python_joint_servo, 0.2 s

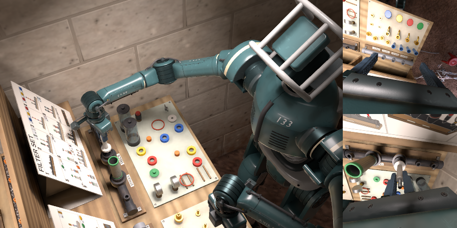R joints 57 45 -44 62 -120 97 -9, 548 -420 196, -1 0 -100, 27 -96 0, 16. L joints 113 50 -94 111 109 -97 62, 406 199 413, 0 0 -100, 0 100 0, 110. Torso joints 488. Base. Camera 721 586 1530, -27 -57 -78, -88 48 -5
right.servo_j([0.992, 0.784, -0.776, 1.090, -2.088, 1.687, -0.161])
right.gripper.move(0.016)
left.servo_j([1.967, 0.865, -1.636, 1.935, 1.895, -1.700, 1.082])
left.gripper.move(0.110)
torso.move(0.488)
base.move(0.000, 0.000, 0.000)

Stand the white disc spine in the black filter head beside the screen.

right.servo_j([0.987, 0.785, -0.776, 1.094, -2.090, 1.682, -0.158])
right.gripper.move(0.000)
